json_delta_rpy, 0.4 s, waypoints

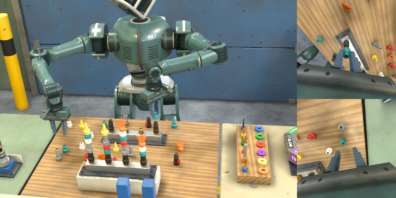R 522 -340 107, -1 -1 -100, -10 -100 1, 36. L 449 81 155, 0 0 -100, 67 -74 0, 18. Base. Camera 2057 207 1179, -86 -8 -51, -6 100 -6

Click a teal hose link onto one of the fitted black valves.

{"right": {"position": {"x": 0.0, "y": -0.1, "z": -0.1}}, "left": {"position": {"x": 0.2, "y": 0.0, "z": -24.8}, "rotation": {"roll": 0.0, "pitch": 0.0, "yaw": -0.1}, "grip": 0.08}, "base": {"forward": 0.0, "left": 0.1, "turn_left": 0.0}}
